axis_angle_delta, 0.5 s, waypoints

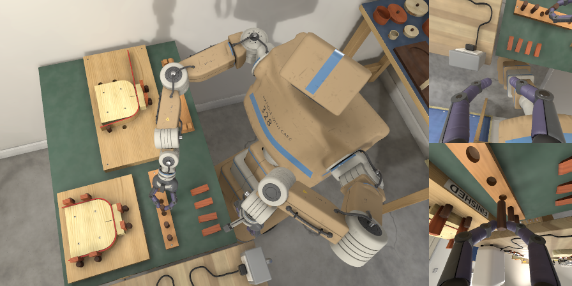R 547 -30 102, 41 39 -82, -69 73 0, 12, tips 0 -13 145, 0 16 146. L 361 192 333, 0 0 -100, 0 -100 0, 32, tips 0 24 146, 0 -24 147. Base. Camera 575 246 1327, -25 -30 -92, -85 53 6

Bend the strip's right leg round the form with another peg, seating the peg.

right position: -5.0 -15.0 9.5; rotation: -0.06 0.49 -0.87 17.3; gripper: 0.0; thumb: 0.0 2.3 -1.2; index: 0.0 -3.6 -2.0
left position: 0.0 -0.1 0.0; gripper: 3.2; thumb: 0.0 0.1 0.0; index: 0.0 0.0 0.1
base: 0.0 0.0 0.0
